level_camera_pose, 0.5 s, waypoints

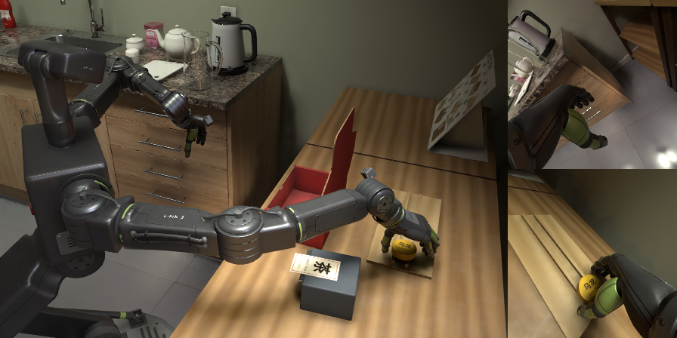R 365 717 843, 5 98 18, 100 -7 7, 77, tips 15 1 124, 21 93 125, 4 93 125, -12 94 122, -27 94 108. L -194 721 1348, -11 99 7, -38 2 -92, 75, tips 15 -2 125, 21 -92 126, 4 -92 126, -13 -93 122, -28 -94 108. Base. Camera 755, 0 51 86, 100 -1 0
R591679461505598518600493507077t500500500i500500500m500500500r500500500l500500500 L451680587489599507462502408075t500500500i500500500m500500500r500500500l500500500 B500500500

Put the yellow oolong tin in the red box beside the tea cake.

R591679461505598518600493507059t500512500i500487500m500488500r500488500l500488502 Li500501500m500501500
